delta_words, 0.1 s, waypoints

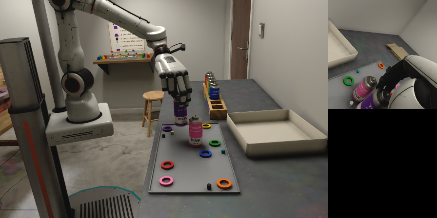R 43 346 982, 5 99 -12, 36 -13 -92, 44, tips 22 33 177, 34 98 178, 9 99 178, -14 58 81, -31 59 73. Base. Camera 517, -2 36 93, 100 6 0

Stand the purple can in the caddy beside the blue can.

R right 53 up 25 away 78 ccw 21 close 15t501519496i499492498m500490497r499503498l501500500 B500500500
